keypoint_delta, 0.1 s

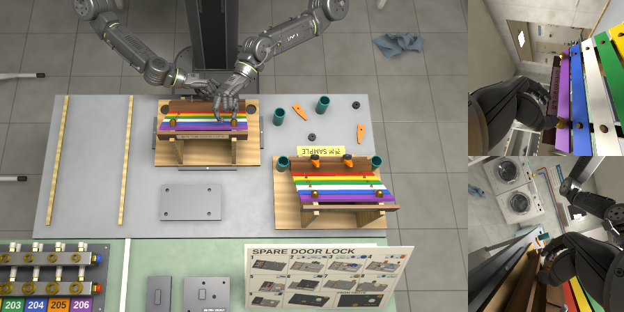R -65 1177 632, 49 79 -37, 87 -40 29, 26, tips 8 22 103, 20 61 105, 5 61 106, -8 34 56, -18 33 50. L -15 1004 474, 1 64 -77, 81 44 38, 30, tips 13 -18 104, 20 -61 106, 5 -60 105, -9 -34 56, -18 -33 49. Base. Camera 1246, 0 94 34, 100 0 0

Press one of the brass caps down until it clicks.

R500505499495503500508496504t507492502i500499500m500500500r500500500l499500500 L501508491496498497504502500t500499500i500500500m500500500r500500500l500500500 B500500500
